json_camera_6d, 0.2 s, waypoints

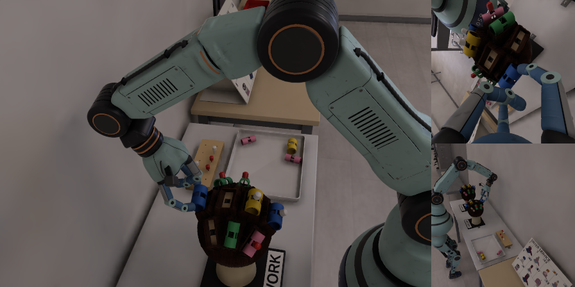R -34 99 811, 58 63 51, -80 32 51, 51, tips 0 28 102, 32 19 147, -31 18 147. Base. Camera 867, -5 -75 -65
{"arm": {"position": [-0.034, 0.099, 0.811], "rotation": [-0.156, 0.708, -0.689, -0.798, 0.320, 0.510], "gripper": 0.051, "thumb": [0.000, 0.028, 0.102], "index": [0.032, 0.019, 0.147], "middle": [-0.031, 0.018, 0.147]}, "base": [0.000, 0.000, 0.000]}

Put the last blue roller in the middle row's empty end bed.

{"arm": {"position": [-0.031, 0.099, 0.815], "rotation": [-0.207, 0.664, -0.719, -0.798, 0.310, 0.516], "gripper": 0.036, "thumb": [0.000, 0.028, 0.102], "index": [0.028, 0.018, 0.146], "middle": [-0.026, 0.018, 0.146]}, "base": [0.000, 0.000, 0.000]}
